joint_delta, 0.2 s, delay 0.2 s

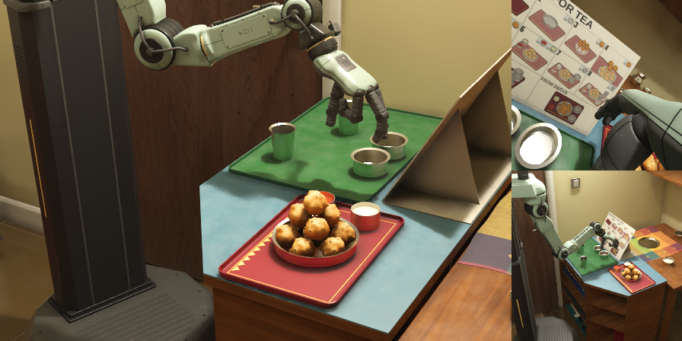R joints -33 15 97 -13 -77 20, 592 303 144, 1 0 -100, 98 20 1, 106, tips 19 -7 149, 31 119 150, 8 118 150, -13 49 79. Torso joints 728. Camera 1797 -844 861, -72 53 -44, 60 80 -3

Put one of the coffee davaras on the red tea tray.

R426538485463459560501t500500500i500500500m500500500r500500499
